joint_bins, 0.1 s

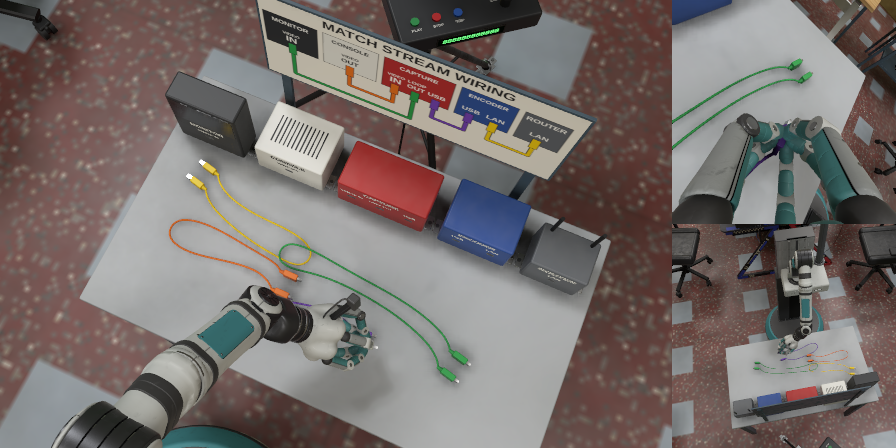R joints 4 29 118 104 -44 68, 571 -203 86, 21 -69 -70, -95 2 -30, 9, tips 0 -12 143, 9 -3 142, 6 9 142, -6 13 143, -12 -7 143. Torso joints 664. Base. Camera 388 -238 1403, 27 13 -95, 43 -91 0

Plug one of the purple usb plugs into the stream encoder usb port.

137 121 130 125 149 131 6 128 130 126 126 129 125 127 126 125 129 125 125 131 129 125 128 128 128 128
